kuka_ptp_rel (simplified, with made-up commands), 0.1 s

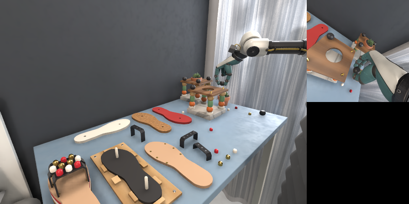R joints -11 50 109 25 -62 42, 413 -464 150, 0 0 -100, 93 -37 0, 18, tips 15 29 124, 24 61 126, 6 64 125, -10 41 57, -22 41 52. Torso joints 439. Base. Camera 234 409 346, 55 -77 -33, -82 -57 -4

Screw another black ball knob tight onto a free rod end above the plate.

PTP_REL {A1 1.02, A2 2.10, A3 -0.37, A4 4.78, A5 1.70, A6 -4.86}
GRIP(3.2)
